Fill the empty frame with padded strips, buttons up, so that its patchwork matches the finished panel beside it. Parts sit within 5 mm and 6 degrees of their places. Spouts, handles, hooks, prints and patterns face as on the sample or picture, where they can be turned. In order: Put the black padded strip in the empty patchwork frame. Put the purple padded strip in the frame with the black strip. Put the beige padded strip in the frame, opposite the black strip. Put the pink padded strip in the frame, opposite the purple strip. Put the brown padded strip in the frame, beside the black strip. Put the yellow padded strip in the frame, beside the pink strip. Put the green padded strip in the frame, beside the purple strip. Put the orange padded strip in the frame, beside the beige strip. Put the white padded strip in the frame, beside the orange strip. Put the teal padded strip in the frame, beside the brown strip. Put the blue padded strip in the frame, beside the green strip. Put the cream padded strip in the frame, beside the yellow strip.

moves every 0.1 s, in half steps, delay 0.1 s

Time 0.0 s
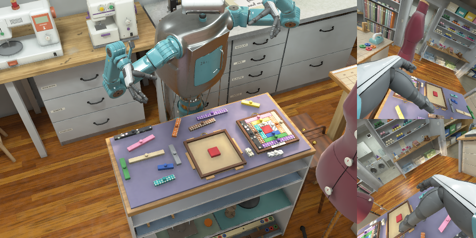C546 R459741531586547481469521407096t515488623i521606624m504606625e409781584 L583716599434548442430489571096t515512623i521394624m504394625e638745672

hold
R500496500 L500496500
R498484502e504490492 L498484502e496482508
R498470502e505476490 L496468504e495466514
R498456502e503462490 L496454504e491454519
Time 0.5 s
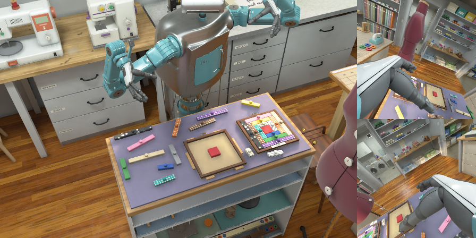C546 R459736531586547481469521407096t515488623i521606624m504606625e410778583 L582711600434548442430489571096t515512623i521394624m504394625e637741673

R498448502e501454488 L500448502e491448517
R500440500500500500500e501446484 L502440500e491442513
R500446500e499450490 L500448500e491448511
R500452500e500456494 L498454500e491454511
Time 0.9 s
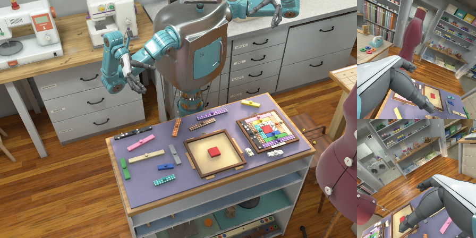C546 R459724532587547481469521407096t515488623i521606624m504606625e410768580 L582699600434548442430489571096t515512623i521394624m504394625e635729676

R500456500e502456496 L500456498e493456510
R502454498e502456496 L502454498e493454512
R502454500e502456496 L502454498e493454512
R500454500e504456494 L502456500e493456510
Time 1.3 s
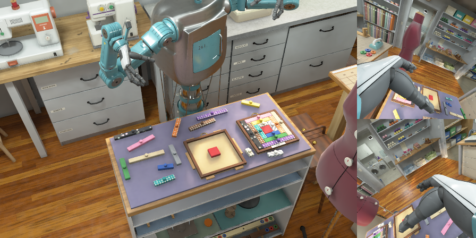C546 R459715531587547481469521407096t515488623i521606624m504606625e410758579 L582690600434548442430489571096t515512623i521394624m504394625e633720678

R500458498e506460494 L502460498e495458510
R502468498e508468498 L502468498e495464512
R502482498e510482495 L502480498e497476512
Re510494493 L502494498
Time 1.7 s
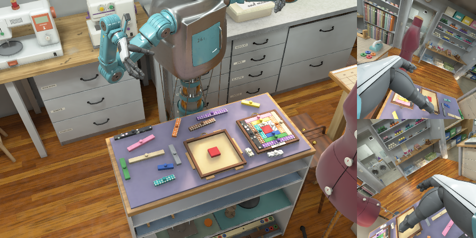C546 R459709531586547481469521407096t515488623i521606624m504606625e411751578 L583684599434548442430489571096t515512623i521394624m504394625e632712680

hold
hold
R500498500
hold
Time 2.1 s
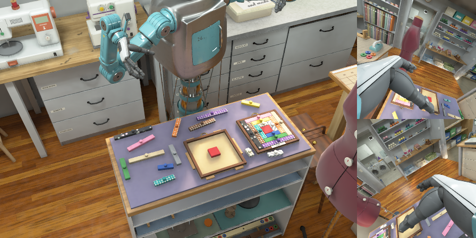C546 R459709531586547481469521407096t515488623i521606624m504606625e412752577 L583684599434548442430489571096t515512623i521394624m504394625e632712681

B501498497
B503490487
B506478471
B509466455
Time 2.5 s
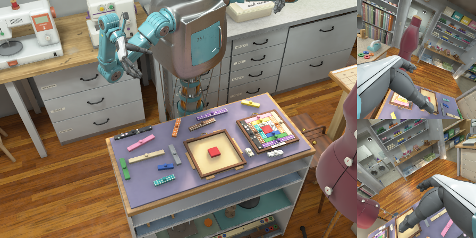C546 R452708530585547477465520409096t515488623i521606624m504606625e406752577 L579684593432548445433489574096t515512623i521394624m504394625e630712671

B511457443
B512451435
B513449433
B512452436
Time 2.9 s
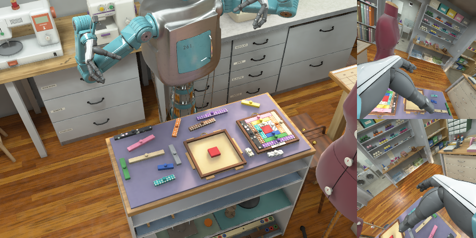C546 R409709525579547460446521418096t515488623i521606624m504606625e378752581 L546684559422548461450489586096t515512623i521394624m504394625e616712631

B511458443
B509467455
B506478470
B502491487
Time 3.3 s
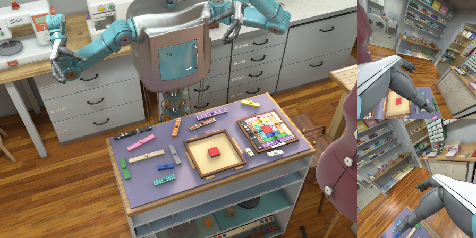C546 R385709526574546451437521425096t515488623i521606624m504606625e358752586 L525684544418548470461489591096t515512623i521394624m504394625e601712603

hold
hold
hold
hold
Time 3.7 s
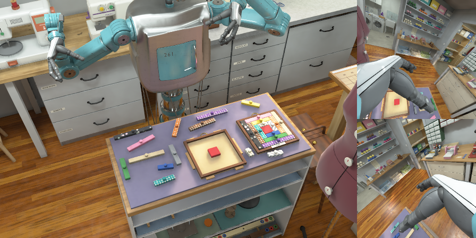C546 R385708527574547451437521425096t515488623i521606624m504606625e358752587 L525684545417548470461489591096t515512623i521394624m504394625e601712602

hold
hold
hold
hold
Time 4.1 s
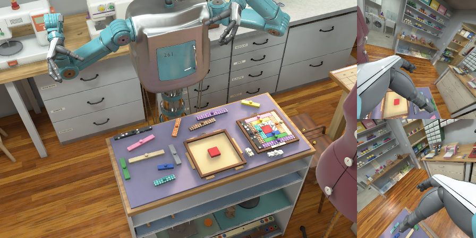C546 R385708527574547451437521425096t515488623i521606624m504606625e358752587 L525684544417548470461489591096t515512623i521394624m504394625e601712602

hold
hold
Li498500500m500512501
Li496500500m500543488
Li495500500m501559464
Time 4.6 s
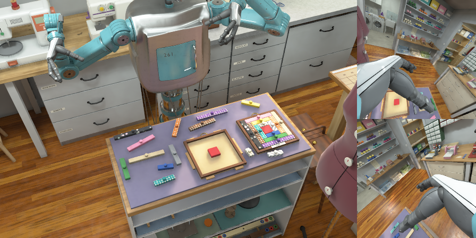C546 R385708527574547451437521425096t515488623i521606624m504606625e358752587 L525684544417548470461489591096t515512623i520394624m504400626e601712602

Lm502546454
Li498500500m502522464
hold
Lm500502493
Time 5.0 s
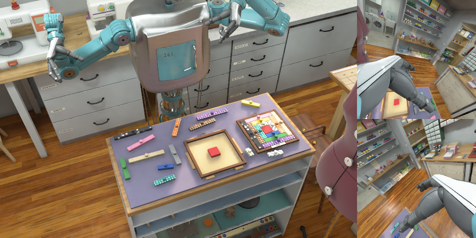C546 R385708527574547451437521425096t515488623i521606624m504606625e358752587 L525684544417548470461489591072t515512623i516396624m506456580e601712602

Lm500500495
Rm500499500
Ri498500500m500488501
Ri496500500m500457488
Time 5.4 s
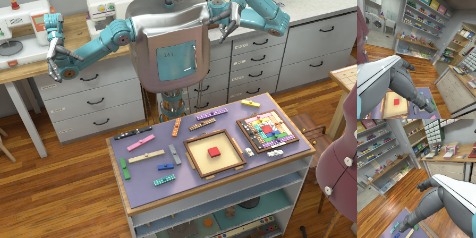C546 R385708527574547451437521425096t515488623i521606624m504606625e358752587 L525684544417548470461489591072t515512623i516395624m506456575e601712602

Ri495500500m501442464
Ri496500500m502454454
Rm502478464
hold
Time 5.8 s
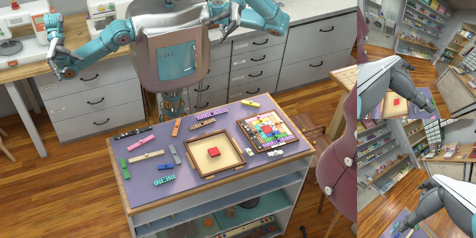C546 R385708527574547451437521425073t515488623i516605624m505547587e358752587 L525684544417548470461489591072t515512623i516395624m506456574e601712602

Rm501498493
Rm500500495
hold
Rm500500498 L496502502502502504500
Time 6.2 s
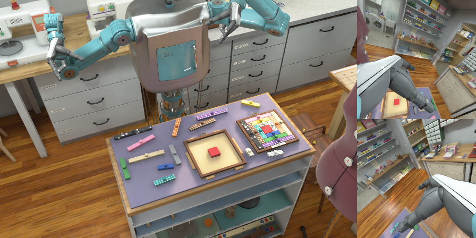C546 R385708527574547451437521425072t515488623i516605624m506544575e358752587 L525684544417548470461489591072t515512623i516395624m506456574e601712602

L489502505505506511500
L480504509508512518500
L474504514514516526500e503520501
L470502520518520536500e504526505
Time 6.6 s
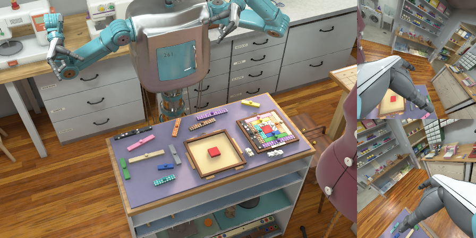C546 R385708527574547451437521425072t515488623i516605624m506544574e358752587 L522684546412541478468482593072t515512623i516395624m506456574e601715602

L468498526524522544500e501530502
L468490530529524553500e502538504
L471480533535528563500e500544504
L482468532541530571500e502552508
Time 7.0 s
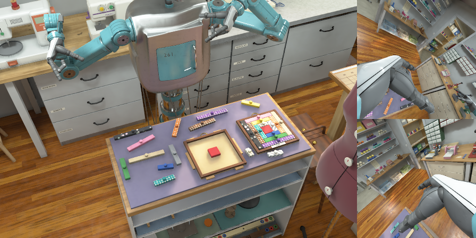C546 R385708527574547451437521425072t515488623i516605624m506544574e358751587 L514681554400504501499454589072t515512623i516395624m506456574e601723603

L496458530548530577500e500556509
L517450523554528583500e498560514
L538442511561528591500e497562517
L564442495568528596500e495564522
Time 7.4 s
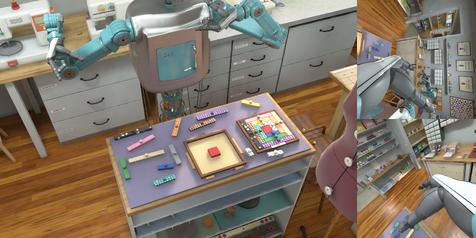C546 R385708527574547451437521425072t515488623i516605624m506544574e358751587 L516670559413451511543439566072t515512623i516395624m506456574e601735606

L589452474573528601500e492568526
L613468453579526605500e489568529
L632494433582526608500e490566535
L644528416586526610500e488564541
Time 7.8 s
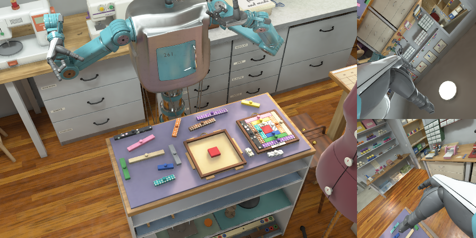C546 R385709527574547451437521425072t515488623i516605624m506544574e358752587 L539659551470407481591466524072t515512623i516395624m506456574e599748612

L650570405590524610500e488562545
L646610405590524610500e485560549
L631648411590522610500
L609680426591520608500
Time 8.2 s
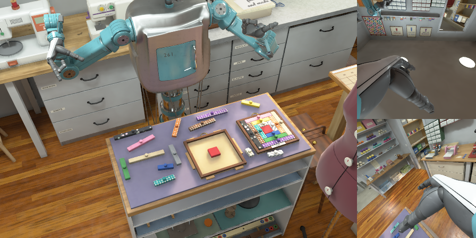C546 R385708527574547451437521425072t515488623i516605624m506544574e358751587 L572678529529440425593537506072t515512623i516395624m506456574e597760622

L585704446590518606500e482546557
L563716469587516603500e481540555
L548718494586512601500e483532554
L543708518583504599500e491520552
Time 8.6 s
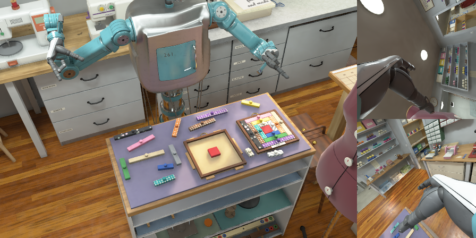C546 R385708527574547451437521425072t515488623i516605624m506544574e358751587 L589724519532524408547580537072t515512623i516395624m506456574e593768635

L542688538578498594500e495510546
L540662554573492588500e500502539
L535630563567488579500e504496533
L529604568559486572500e506494528
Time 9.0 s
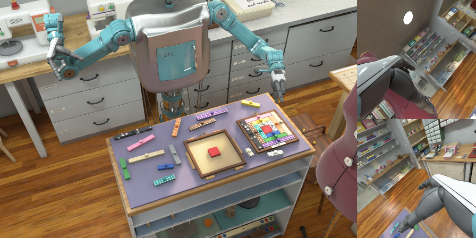C546 R385708527574547451437521425072t515488623i516605624m506544574e358752587 L596764529496579439494561579072t515512623i516395624m506456574e593769644

L522580567551486563500e506492523
L515560561543488555500e505492520
L507544554536490545500e505492515
L504532547529492535500e504494514
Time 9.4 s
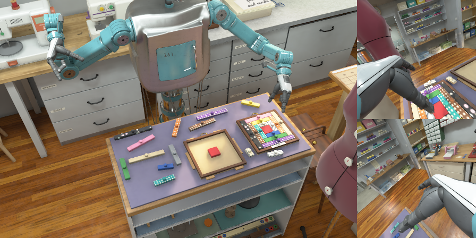C546 R385708527574547451437521425072t515488623i516605624m506544574e358751587 L599780543462586467467521592072t515512623i516395624m506456574e594768649

L503522536523494527500e504496509
L503512525515496519500
L500506513509498509500
hold
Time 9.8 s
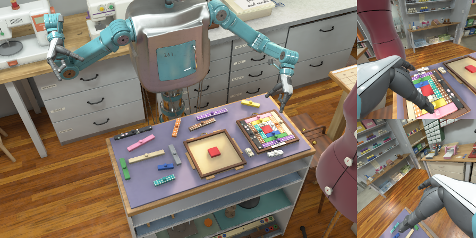C546 R385708527574547451437521425072t515488623i516605624m506544574e358752587 L599785551447582477461501592072t515512623i516395624m506456574e594767650

L500500500500500500500
hold
hold
R504504498500498500500t500503501i500492502 Lt500497501i499503501
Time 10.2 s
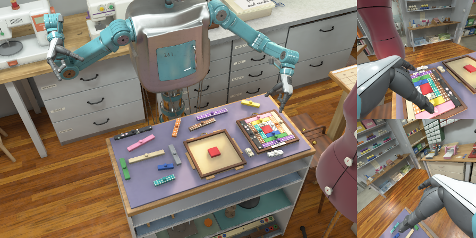C546 R385708527574547451437521425072t515488623i516605624m506544574e358751587 L599785551447582478461500592072t515512623i516395624m506456574e594767650

R511512495499494503500t500509501i500486501e500506515 Lt500491501i499508501
R524532485499488507500t500511501i500484501e502516528 Lt500489501i500511501
R533552476498480510500t500511501i500488500e510528526 Lt500488500i500511500
R544568467497474512500t500511500i500489500 Lt500489500i500512500
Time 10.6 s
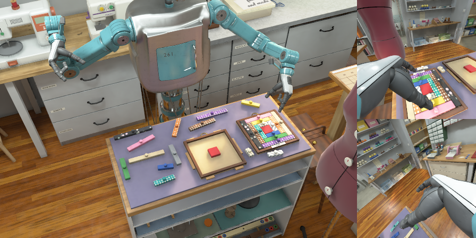C546 R388713525575549455441518421055t515497624i516590625m506544574e359755591 L599785551447582478461500592058t515503624i515404625m506456574e594767650

R551576461496470515500t500512500i500488500 Lt500488500i500513500
R554580460497470517500t500511500i500488500 Lt500486500i500514500
R555580462497468517500t500511500i500495500 Lt500487500i500513500
R557580461496468515500t500510500i500495500 Lt500489500i500505500
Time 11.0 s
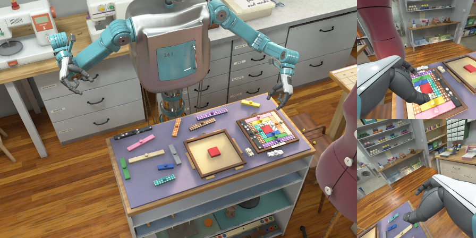C546 R399730517577557471458511410035t515510625i516577625m506544574e363762593 L599785551447582478461500592035t515488624i515420625m506456574e594767650

R554580460496468515500t500509500 Lt500498500i500505500
R554582460496470515500t500504499i500491499m500500499 Lt500499500
R556580459497470517500t500499500i500499500m499500500 Lt500498500
R557580461497468517500t500500499i499500500m500500501 Li500503500
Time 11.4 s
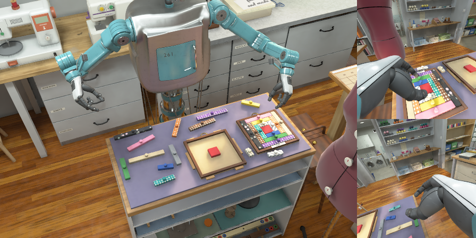C546 R413749508575566489482504402023t515519624i516570625m506544574e365764592 L599785551447582478461500592026t515482624i515426625m506456574e594767650

R556580459497468517500t501510499i501492499m500500499 Lt501489498i501510498m500500497
R556580459496470515500t500502500i500501500m501500500 Lt500499500i500501500m500501500
R556580459494470516500t500504500i500497500 Lm500500501
R556580459495468518500t499497501i499506501m500500501 Lt499504501i499495501
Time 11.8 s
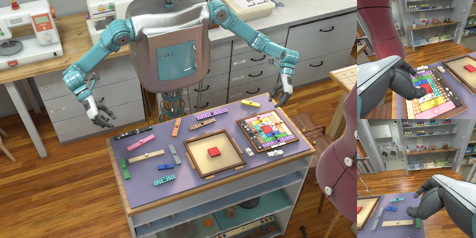C546 R423764502569573502502501400018t516523624i516568625m507544574e365762584 L599785551447582478461500592018t516476624i516431625m506457573e594767650

R554578460497470517500
R550570464498474514500
R541560470497476512500
R528540480497484508500
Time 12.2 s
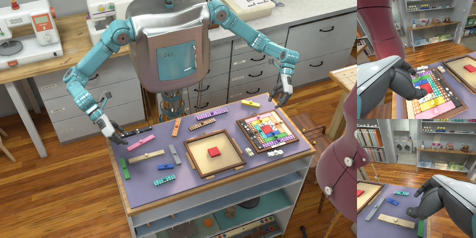C546 R434780495558580515524501403023t515521625i515573626m506544574e370762573 L599785551447582478461500592023t515479625i515427625m506456575e594767650

R515520489497492503500
hold
hold
hold
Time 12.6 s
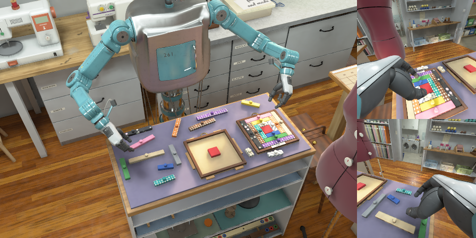C546 R437784493555582517529500404023t515521625i515573626m506544574e372763571 L599785551447582478461500592023t515479625i515427625m506456575e594767650

R500502500 E508501
E531503
R500500500 E565506
E597509
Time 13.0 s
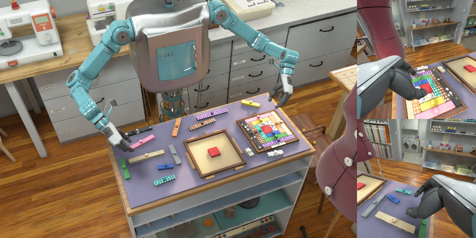C546 R437785493555582517529500404023t515521625i515573626m506544574e372763571 L599785551447582478461500592023t515479625i515427625m506456575e594767650

E617511
E621511
E608510
E579507
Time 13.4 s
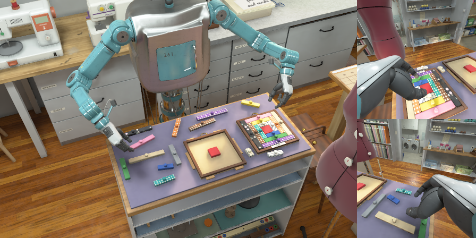C546 R437785493555582517529500404023t515521625i515573626m506544574e372763571 L599785551447582478461500592023t515479625i515427625m506456575e594767650

hold
hold
hold
hold
